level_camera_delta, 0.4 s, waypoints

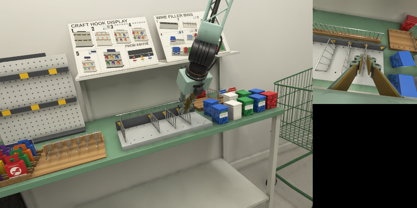R 99 337 887, -18 82 55, 95 0 32, 16. Base. Camera 425, -4 32 95, 99 12 0

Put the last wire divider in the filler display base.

R500492500500500500501 B500500500
